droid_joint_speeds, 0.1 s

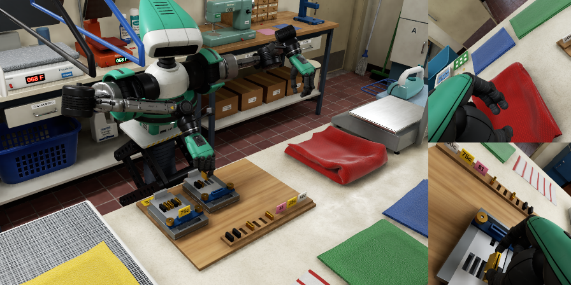R joints 135 55 -121 132 67 -70 86, 461 -148 88, 0 1 -100, 100 -9 0, 14, tips 15 27 124, 16 66 125, 7 45 63, -10 42 56, -22 42 51. L joints 107 73 -62 113 82 -93 37, 481 304 264, 1 0 -100, -100 0 -1, 24, tips 15 -28 124, 24 -66 125, 7 -66 125, -10 -40 66, -22 -39 60. Torso joints 215. Base. Camera 1347 -924 870, -64 59 -49, 67 74 2

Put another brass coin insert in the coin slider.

[-0.03, 0.02, -0.02, 0.02, -0.06, 0.01, 0.02, 1.00, 0.000, 0.000, 0.000, 0.000, 0.000, 0.000, 0.000, 0.000, 0.000, 0.000, 0.000, 0.000, 0.000, 0.000, 0.000, 0.01, 0.01, 0.01, 0.02, 0.01, 0.00, 0.00, 0.75, 0.000, 0.000, 0.000, 0.000, 0.000, 0.000, 0.000, 0.000, 0.000, 0.000, 0.000, 0.000, 0.000, 0.000, 0.000, 0.000, 0.000, 0.000, 0.00]
